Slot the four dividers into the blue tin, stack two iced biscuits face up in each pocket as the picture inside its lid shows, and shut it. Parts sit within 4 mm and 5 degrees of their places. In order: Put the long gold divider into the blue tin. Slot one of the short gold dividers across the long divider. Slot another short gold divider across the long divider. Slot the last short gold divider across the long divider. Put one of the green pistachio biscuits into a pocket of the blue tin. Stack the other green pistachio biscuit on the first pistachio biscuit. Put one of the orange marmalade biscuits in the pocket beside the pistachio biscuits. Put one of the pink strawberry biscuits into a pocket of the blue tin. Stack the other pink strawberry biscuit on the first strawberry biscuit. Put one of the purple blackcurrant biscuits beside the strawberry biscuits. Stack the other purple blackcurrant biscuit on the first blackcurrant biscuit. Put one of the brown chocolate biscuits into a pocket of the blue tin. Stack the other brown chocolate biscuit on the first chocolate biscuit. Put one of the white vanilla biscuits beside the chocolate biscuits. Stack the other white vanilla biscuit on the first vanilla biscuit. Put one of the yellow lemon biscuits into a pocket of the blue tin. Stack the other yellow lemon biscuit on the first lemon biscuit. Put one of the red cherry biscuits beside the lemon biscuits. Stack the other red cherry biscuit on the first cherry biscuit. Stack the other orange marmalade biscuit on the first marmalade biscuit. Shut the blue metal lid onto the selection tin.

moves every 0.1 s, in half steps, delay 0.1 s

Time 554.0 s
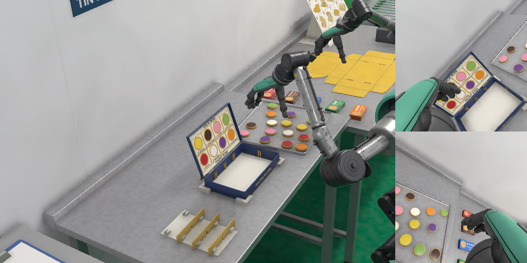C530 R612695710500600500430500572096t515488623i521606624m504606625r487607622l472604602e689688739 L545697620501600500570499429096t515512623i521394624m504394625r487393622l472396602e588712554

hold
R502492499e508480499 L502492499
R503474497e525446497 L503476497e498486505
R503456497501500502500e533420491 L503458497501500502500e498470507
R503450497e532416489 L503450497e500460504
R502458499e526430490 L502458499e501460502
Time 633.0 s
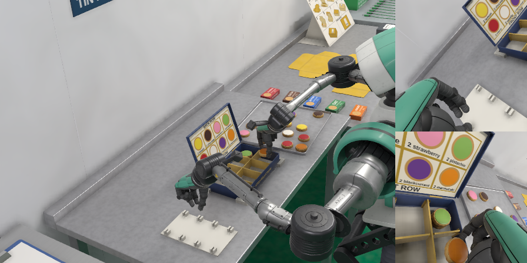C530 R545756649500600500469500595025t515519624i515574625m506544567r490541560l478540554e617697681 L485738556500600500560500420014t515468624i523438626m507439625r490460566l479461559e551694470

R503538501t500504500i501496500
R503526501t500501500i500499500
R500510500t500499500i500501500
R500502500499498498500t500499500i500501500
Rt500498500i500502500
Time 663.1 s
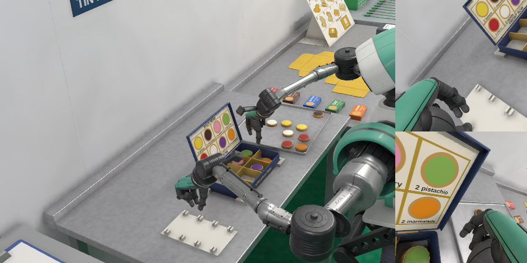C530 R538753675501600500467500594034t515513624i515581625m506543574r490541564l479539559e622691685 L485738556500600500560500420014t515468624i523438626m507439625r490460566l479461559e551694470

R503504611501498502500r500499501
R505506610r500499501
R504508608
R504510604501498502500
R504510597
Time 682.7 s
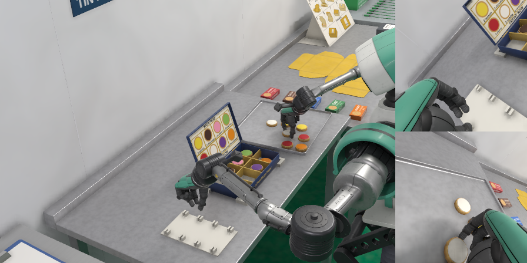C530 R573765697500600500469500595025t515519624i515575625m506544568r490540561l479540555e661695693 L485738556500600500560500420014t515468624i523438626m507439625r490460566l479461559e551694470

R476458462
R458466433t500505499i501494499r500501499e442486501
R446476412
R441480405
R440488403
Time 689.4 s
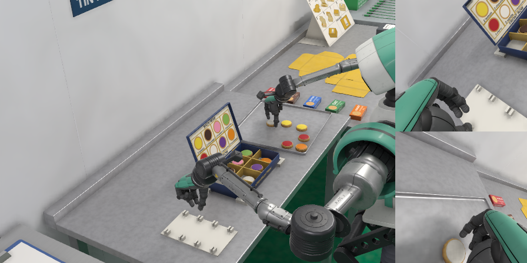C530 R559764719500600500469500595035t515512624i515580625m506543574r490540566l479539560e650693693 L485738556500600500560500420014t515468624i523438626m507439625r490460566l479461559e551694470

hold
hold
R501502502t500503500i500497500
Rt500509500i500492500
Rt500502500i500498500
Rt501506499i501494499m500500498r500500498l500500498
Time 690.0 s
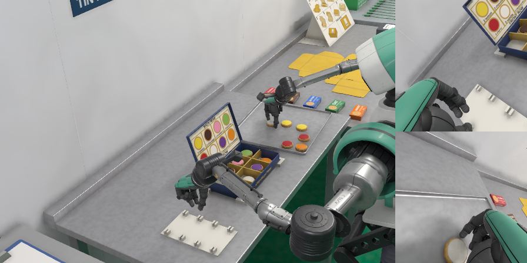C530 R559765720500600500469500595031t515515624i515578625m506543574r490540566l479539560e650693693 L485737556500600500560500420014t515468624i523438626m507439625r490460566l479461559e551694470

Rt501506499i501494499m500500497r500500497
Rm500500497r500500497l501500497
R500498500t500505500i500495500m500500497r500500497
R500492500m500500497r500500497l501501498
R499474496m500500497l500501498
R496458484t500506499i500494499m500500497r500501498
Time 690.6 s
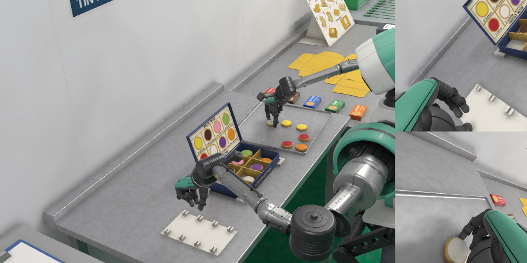C530 R560765720500600500469500595026t515519624i515575625m506544570r490540561l479539556e650693693 L485738556500600500560500420014t515468624i523438626m507439625r490460566l479461559e551694470

R484458453
R474468422e473484498
R465478400e459486495
R464484392r499501499l500501499e450490492
R463486390
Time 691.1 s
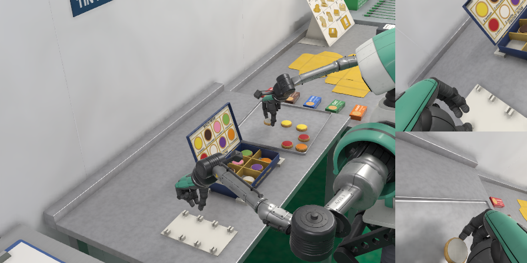C530 R555756705500600500469500595025t515519624i515574625m506544567r490541560l479540555e646690693 L485738556500600500560500420014t515468624i523438626m507439625r490460566l479461559e551694470

R463490390
R463490390
R463492390
R463492390
R463494390
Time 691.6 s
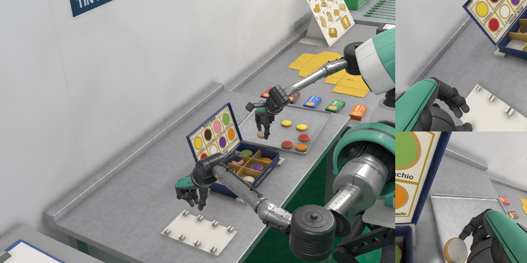C530 R545753676500600501469499595025t515519624i515574625m506544567r490542559l478541554e630689688 L485737556500600500560500420014t515468624i523438626m507439625r490460566l479461559e551694470

R463496390
R463498390
R463500390
R463502390
R464502392
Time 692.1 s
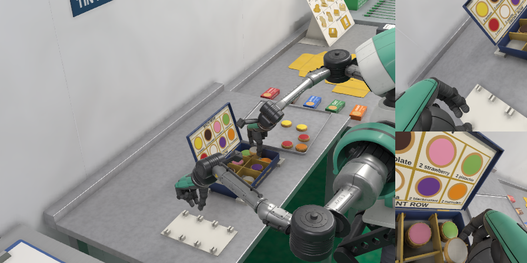C530 R536753648500600501470499595025t515519624i515574625m506544567r490542559l478541554e610690676 L485737556500600500560500420014t515468624i523438626m507439625r490460566l479461559e551694470

R469502398
R475502420
R482502443
R490500469
Rt499506499i501494499m500501499
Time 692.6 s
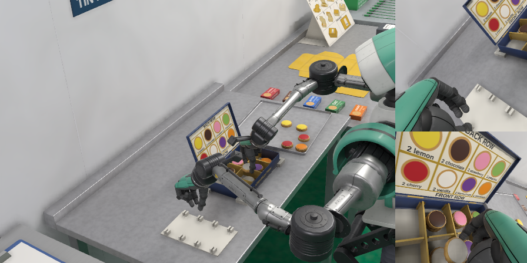C530 R528753624500600501469499595025t515519624i515574625m506544567r490542559l478541554e595692660 L485738556500600500560500420014t515468624i523438626m507439625r490460566l479461559e551694470

hold
hold
hold
R500516500499500498500
R500534500
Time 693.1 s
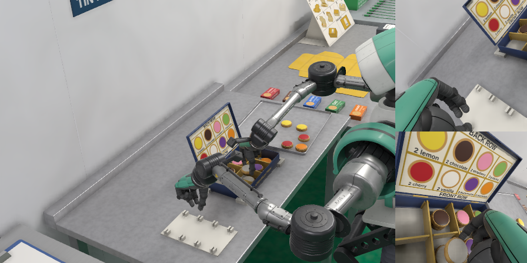C530 R528753623500600500469500595026t514519624i515574625m506545566r490542559l478541554e595692659 L485738556500600500560500420014t515468624i523438626m507439625r490460566l479461559e551694470

R502540499
R502536499t500505500i500496500
R500522500t500502500i500499500
R500510500t500499500i500501500
Rt500498500i500501500
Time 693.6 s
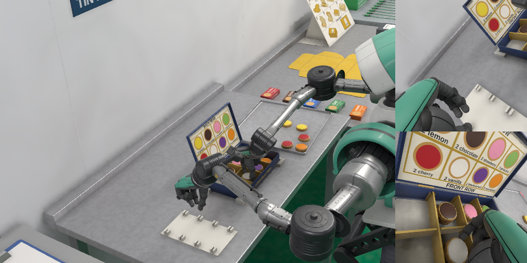C530 R528762623501600500469500595026t514519624i515575625m506545566r490542559l478541554e594696658 L485738556500600500560500420014t515468624i523438626m507439625r490460566l479461559e551694470

Rt500498500i500501500
hold
hold
R501476502i500501500m500499503r500500502l500500502
R505456507t501498500i500503500m500499505r500500503l501498503
R518456534t501496500i500504500m500500506r500500504l500499503
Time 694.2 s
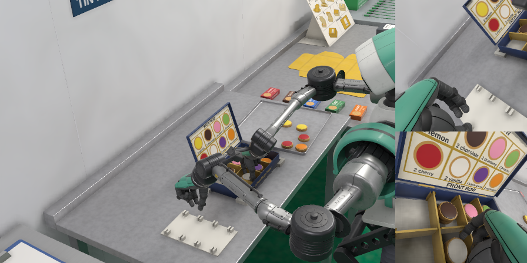C530 R528760623501600500469500595029t514516624i515576625m506544567r490542559l478541554e594695658 L485738556500600500560500420014t515468624i523438626m507439625r490460566l479461559e551694470

R532470565m500500505
R543484588r500500502l500500502
R548490595m500500502r500500502
R550494599
R548494599l501500501
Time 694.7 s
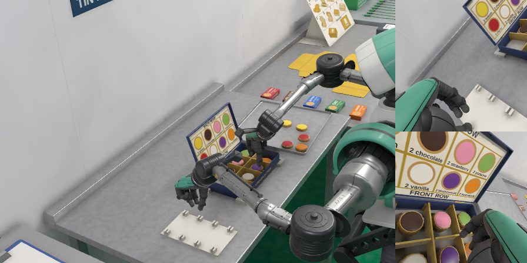C530 R536753640501600500469500595034t515513624i515580625m506544574r490541564l478540558e606690673 L485738556500600500560500420014t515468624i523438626m507439625r490460566l479461559e551694470

R550496599r500499501
R549496597l501499501
R550498599r500499501
R550500599
R550502599
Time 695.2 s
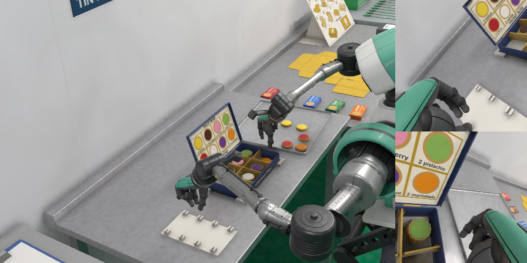C530 R549752665501600500469500595034t515513624i515580625m506544574r490540566l479539560e627688687 L485738556500600500560500420014t515468624i523438626m507439625r490460566l479461559e551694470

R549502597501500502500
R550504599
R550506599
R550506599
R549508597
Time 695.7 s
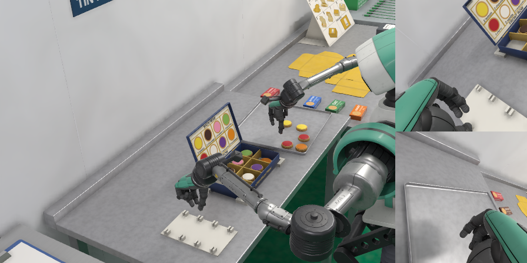C530 R561754691500600500469500595034t515513624i515580625m506544574r490540566l479539560e650689693 L485737556500600500560500420014t515468624i523438626m507439625r490460566l479461559e551694470

R548508595
R545510588
R532516565
R520520539
R509514518
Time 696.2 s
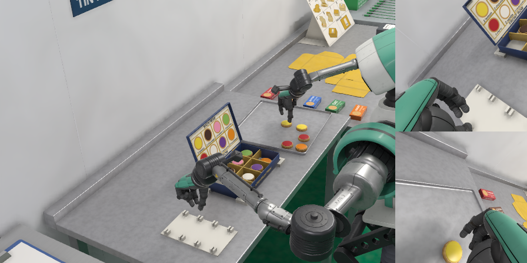C530 R573756714500600499469501595035t515513624i515580625m506544574r490540566l479539560e665691693 L485737556500600500560500420014t515468624i523438626m507439625r490460566l479461559e551694470

hold
hold
hold
hold
R500514500
R498528501
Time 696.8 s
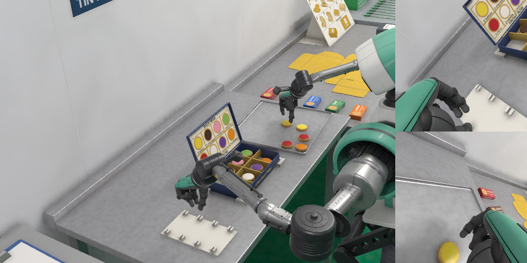C530 R574758716500600500469500595035t515513624i515580625m506544574r490540566l479539560e666691693 L485737556500600500560500420014t515468624i523438626m507439625r490460566l479461559e551694470

R500532500e492500501
R500528500
R500516500
hold
hold
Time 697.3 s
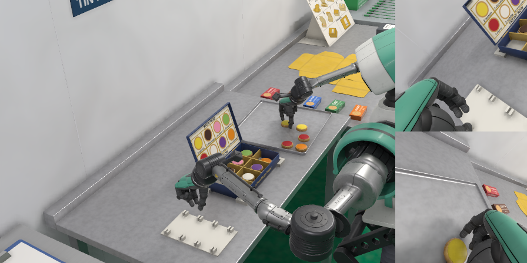C530 R574765716500600500469500595035t515513624i515580625m506544574r490540566l479539560e664692693 L485738556500600500560500420014t515468624i523438626m507439625r490460566l479461559e551694470

hold
R501500502t500506500i500494500
Rt500511500i500490500
Rt501504500i501496500m500500499l500500499
Rt501505499i501495499m500500497r500500497l500500498
Rt501506499i501493499l501500497
